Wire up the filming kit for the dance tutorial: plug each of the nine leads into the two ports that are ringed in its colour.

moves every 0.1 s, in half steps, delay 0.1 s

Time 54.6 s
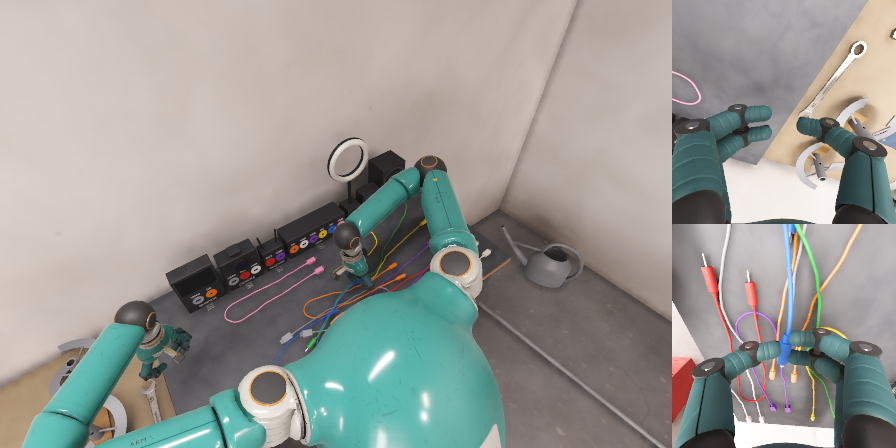C546 R505727411515599506434506574005t500489629i512512629m488510631e558654447 L380710344488599507447500415024t500521630i512480631m488480631e388641266

R555500599496430494500t500518486i500486492m500482489
R555502599496430494500
R556502602497430492500
R556500602499428493500e566480472
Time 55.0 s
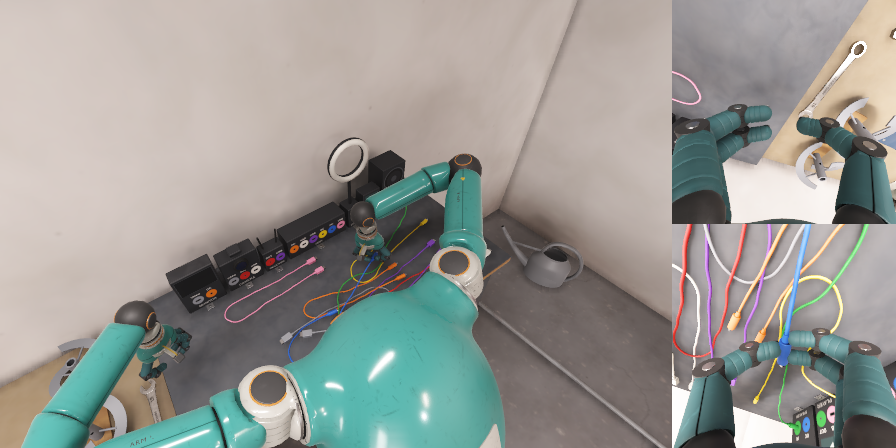C546 R517727433515598510406511533005t500489629i512512629m488510631e579652443 L380710344488599507447500415024t500521630i512480631m488480631e388641266

R555500599499430493500
R555500599502432492500
R556502597502434492500
R557500600502438492500t500517487i500488493m500483490
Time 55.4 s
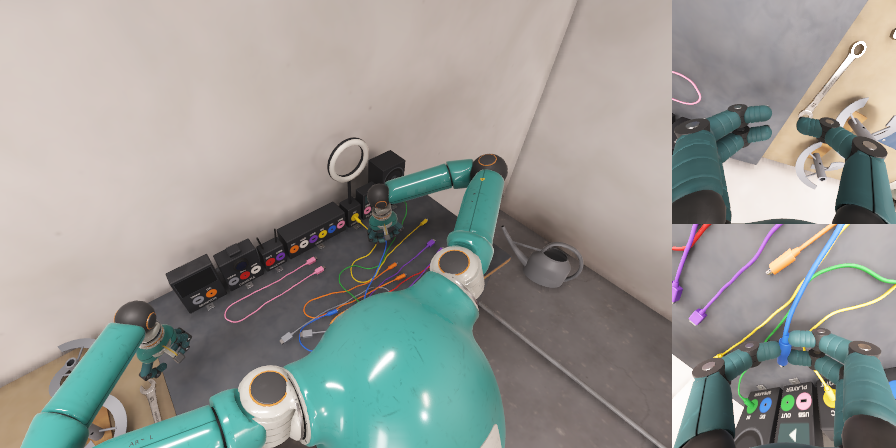C546 R529727455514598517403517482005t500489629i512512629m488510631e592649437 L380710344488599507448500415024t500521630i512480631m488480631e388640266

R557500600502442492500t500516489i500489494m500484491
R555504599503448495500t500513491i500491495m500486493
R554510596504454495500
R545518588504464495500t500514490i500490495m500485492
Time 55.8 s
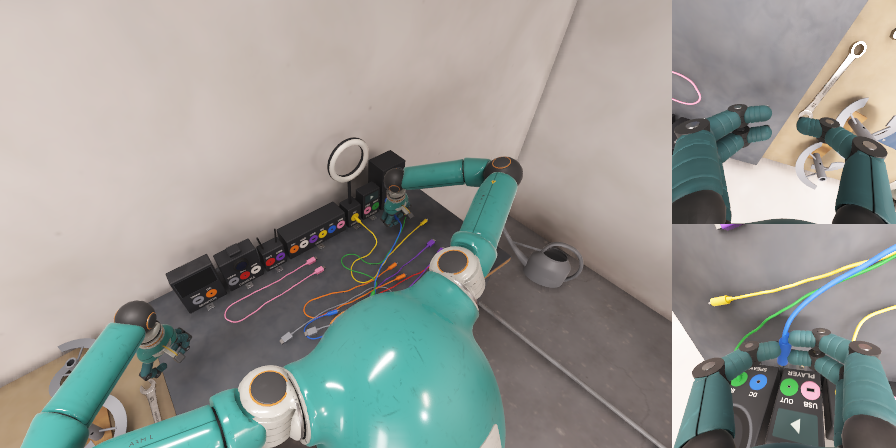C546 R541728477510597523420521444005t500489629i512512629m488510631e599648433 L380710344488599507448500415024t500521630i512480631m488480631e388640266

R529522574502474496500t500516489i500488494m500484491
R509520551501484498500t500515490i500490495m500485492
R496514531t500514491m500486493
R492508516
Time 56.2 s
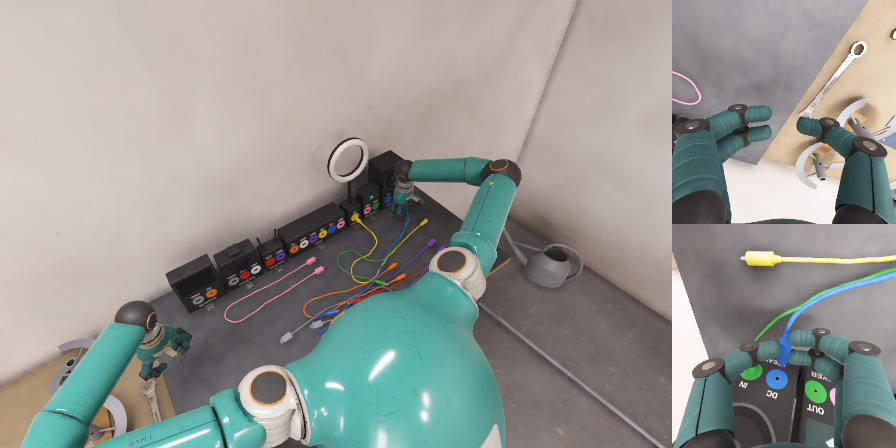C546 R548732493507597525433523429005t500489629i512512630m488510631e598651434 L380710344488599507448500415024t500521630i512480631m488480631e388640266

R497504507m500486492
hold
R500500500
hold
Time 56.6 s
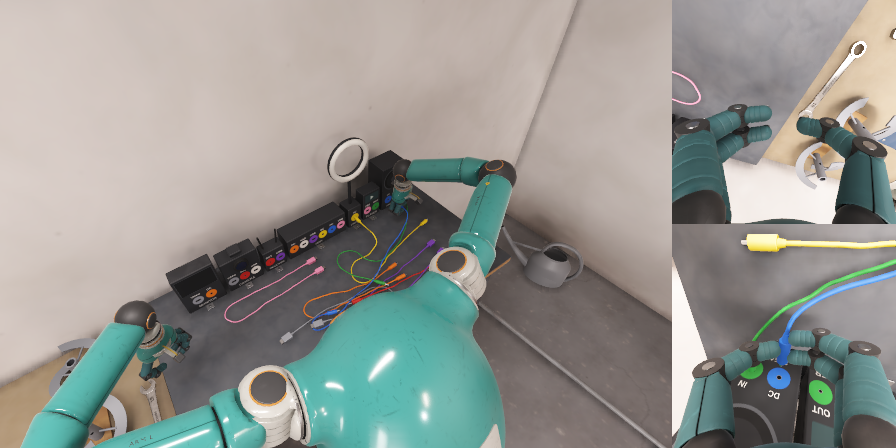C546 R547733496507596526434524429005t500489630i512512630m488510631e597652435 L380710344488599507448500415024t500521630i512480631m488480631e388640266

hold
hold
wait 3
R490500511500504500500e484500510
R482502525502508501500e469502519
